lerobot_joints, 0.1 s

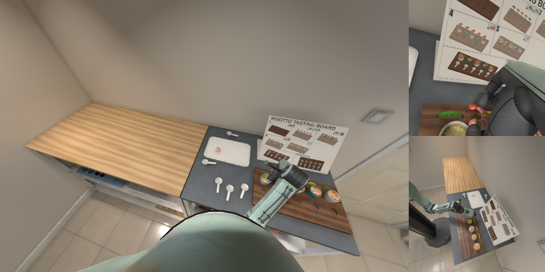R joints 35 13 115 11 -91 3, 559 -252 87, 9 16 -98, 86 -51 -1, 19, tips 23 30 129, 23 82 130, 8 54 75, -13 52 68. Torso joints 687. Base. Camera 107 21 787, 66 18 -73, 26 -96 0
{"j1.pos": 35.2, "j2.pos": 12.7, "j3.pos": 114.7, "j4.pos": 11.2, "j5.pos": -90.9, "j6.pos": 2.7, "grip.pos": 16, "thumb_x.pos": 22.7, "thumb_y.pos": 29.8, "thumb_z.pos": 128.8, "index_x.pos": 22.9, "index_y.pos": 81.9, "index_z.pos": 130.3, "middle_x.pos": 8.2, "middle_y.pos": 53.7, "middle_z.pos": 75.4, "ring_x.pos": -13.4, "ring_y.pos": 52.1, "ring_z.pos": 67.8, "t1.pos": 687.3, "forward.pos": 0.0, "left.pos": 0.0, "turn_left.pos": 0.0}

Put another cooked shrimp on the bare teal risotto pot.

{"j1.pos": 39.1, "j2.pos": 13.6, "j3.pos": 114.5, "j4.pos": 8.9, "j5.pos": -91.5, "j6.pos": 5.3, "grip.pos": 3, "thumb_x.pos": 22.7, "thumb_y.pos": 34.6, "thumb_z.pos": 127.4, "index_x.pos": 23.7, "index_y.pos": 76.3, "index_z.pos": 128.1, "middle_x.pos": 8.2, "middle_y.pos": 53.3, "middle_z.pos": 76.1, "ring_x.pos": -13.4, "ring_y.pos": 52.2, "ring_z.pos": 67.8, "t1.pos": 687.3, "forward.pos": 0.1, "left.pos": 0.0, "turn_left.pos": 0.0}
